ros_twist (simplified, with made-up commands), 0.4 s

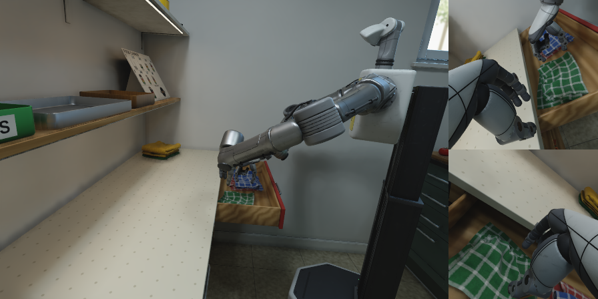R 570 126 828, 1 1 -100, 95 32 2, 39, tips 12 12 134, 16 87 135, 7 47 80, -11 43 71. L 555 364 916, 7 -9 -99, -54 83 -11, 36, tips 14 -25 134, 25 -77 136, 6 -77 135, -11 -77 131. Base. Camera 141 1264 1313, 43 -87 -26, -89 -46 7

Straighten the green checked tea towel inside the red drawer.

right_twist: {linear: {x: 0.002, y: 0.089, z: -0.056}, angular: {x: -0.01, y: 0.01, z: 0.03}}
right_gripper: {position: 0.040}
right_thumb: {thumb_x: 0.002, thumb_y: 0.003, thumb_z: 0.000}
right_index: {index_x: 0.000, index_y: -0.003, index_z: 0.000}
right_middle: {middle_x: 0.000, middle_y: 0.000, middle_z: 0.000}
right_ring: {ring_x: 0.000, ring_y: 0.000, ring_z: 0.000}
left_twist: {linear: {x: -0.009, y: 0.014, z: 0.024}, angular: {x: 0.02, y: 0.02, z: -0.02}}
left_gripper: {position: 0.036}
left_thumb: {thumb_x: 0.000, thumb_y: 0.000, thumb_z: 0.000}
left_index: {index_x: 0.000, index_y: 0.000, index_z: 0.000}
left_middle: {middle_x: 0.000, middle_y: 0.000, middle_z: 0.000}
left_ring: {ring_x: 0.000, ring_y: 0.000, ring_z: 0.000}
cmd_vel: {linear: {x: 0.000, y: 0.000}, angular: {z: 0.000}}
